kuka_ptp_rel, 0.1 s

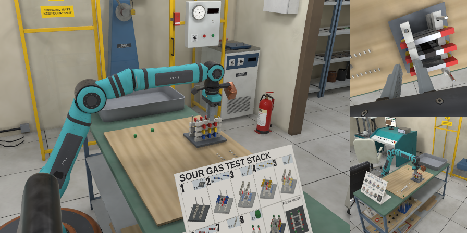R joints -43 21 68 0 91 -1, 651 548 151, 0 0 -100, -69 72 0, 24. Base. Camera 1065 -829 758, -37 84 -39, 92 40 1

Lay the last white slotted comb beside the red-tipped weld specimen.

PTP_REL {A1 0.98, A2 0.34, A3 -0.49, A4 -0.05, A5 0.25, A6 2.89}
GRIP(37.5)
